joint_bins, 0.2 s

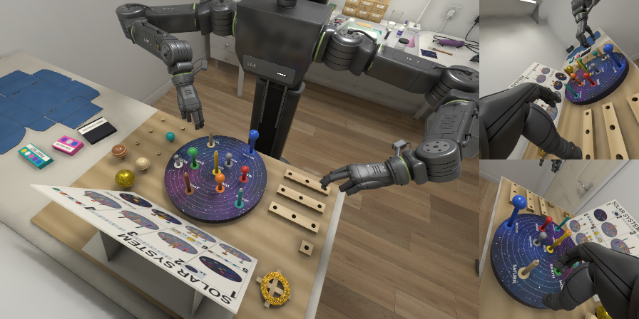R joints 79 64 -80 136 72 -59 26, 402 -123 978, 0 1 -100, 65 76 1, 42, tips 13 12 105, 20 67 105, 5 67 105, -8 34 55, -18 33 50. L joints 87 88 -90 102 139 -56 -67, 456 336 1011, 14 -29 -94, -42 85 -33, 74, tips 13 4 104, 20 -82 105, 5 -83 105, -9 -34 56, -18 -33 49. Torso joints 703. Base. Camera 847 221 1488, -57 -23 -79, -45 89 6

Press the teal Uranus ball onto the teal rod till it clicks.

119 150 128 121 129 139 114 133 128 128 128 128 128 128 128 128 128 128 128 128 128 128 128 128 128 128 128 128 128 128 234 128 128 128 128 128 128 128 128 128 128 128 128 128 128 128 128 128 128 128
